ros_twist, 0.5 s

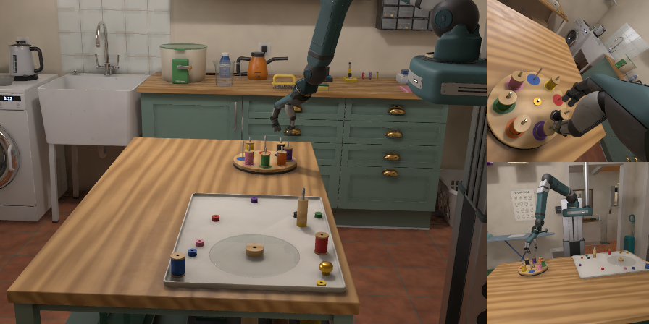R 496 -354 992, 1 -1 -100, 76 -65 1, 43, tips 15 18 124, 24 75 126, 6 76 125. Base. Camera 399 1516 1469, 12 -94 -31, -99 -13 2

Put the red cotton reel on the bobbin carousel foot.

twist: {linear: {x: -0.050, y: 0.237, z: 0.015}, angular: {x: 0.01, y: 0.00, z: 0.31}}
gripper: {position: 0.043}
thumb: {thumb_x: 0.000, thumb_y: 0.000, thumb_z: 0.000}
index: {index_x: 0.000, index_y: 0.000, index_z: 0.000}
middle: {middle_x: 0.000, middle_y: 0.000, middle_z: 0.000}
cmd_vel: {linear: {x: 0.000, y: 0.000}, angular: {z: 0.000}}
